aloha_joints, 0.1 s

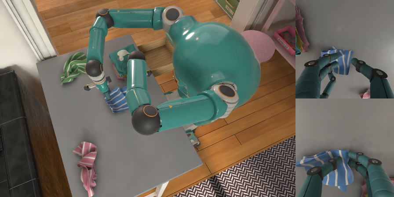R joints 109 54 -70 102 -88 93 -22, 492 -97 718, -12 -1 -99, 8 -100 0, 15, tips 0 -16 145, 12 17 147, -12 15 147. L joints 141 41 -88 121 98 -78 24, 378 -22 791, 11 1 -99, -9 100 0, 30, tips 0 24 145, 12 -23 147, -12 -23 147. Torso joints 276. Base. Camera 516 537 1740, -18 -46 -87, -94 33 2
[2.460, 0.718, -1.542, 2.115, 1.715, -1.359, 0.416, 0.24, 0.000, 0.024, 0.145, 0.012, -0.023, 0.147, -0.012, -0.023, 0.147, 1.910, 0.943, -1.220, 1.778, -1.528, 1.622, -0.385, 0.12, 0.000, -0.016, 0.145, 0.012, 0.017, 0.147, -0.012, 0.015, 0.147, 0.276, 0.000, 0.000, 0.000]

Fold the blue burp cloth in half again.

[2.460, 0.718, -1.542, 2.115, 1.715, -1.359, 0.415, 0.24, 0.000, 0.025, 0.145, 0.012, -0.023, 0.146, -0.012, -0.023, 0.147, 1.910, 0.931, -1.223, 1.774, -1.532, 1.620, -0.378, 0.05, 0.000, -0.011, 0.145, 0.012, 0.012, 0.147, -0.012, 0.010, 0.147, 0.276, 0.000, 0.000, 0.000]
